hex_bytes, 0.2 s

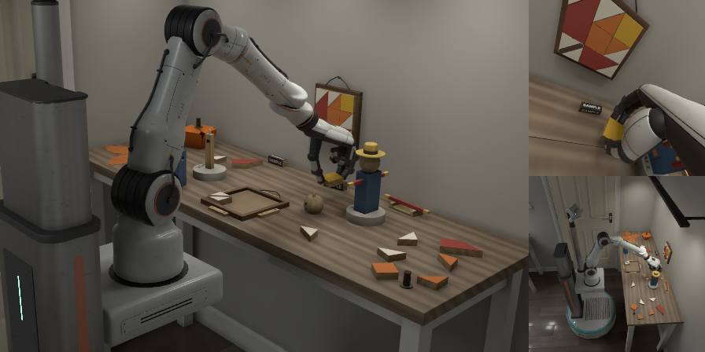R 207 624 1898, 10 99 11, 90 -13 42, 45, tips 21 33 177, 33 99 178, 9 99 178, -14 58 82, -31 59 74. Base. Camera 1499, 1 32 95, 100 -3 0

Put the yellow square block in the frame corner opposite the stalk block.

8D45AE7987E6823698C738008008008008008008008008008008008007F980B7F2800800800
